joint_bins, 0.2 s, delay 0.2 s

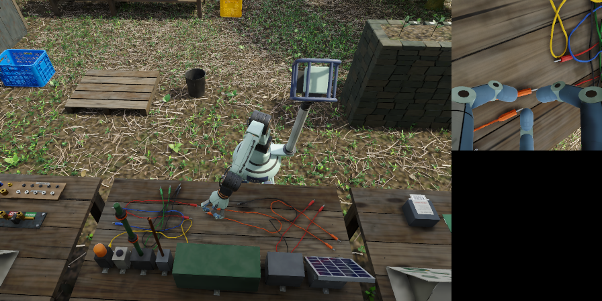R joints 23 11 83 -16 63 126, 496 -269 77, 6 -38 -92, -78 -59 20, 28, tips 0 -22 133, 19 11 133, -19 11 133. Torso joints 26. Base. Camera 1260 -175 1359, -67 -2 -74, -3 100 0

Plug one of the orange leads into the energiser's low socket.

119 132 133 115 135 168 50 128 128 128 128 128 128 128 128 128 128 128 128 128
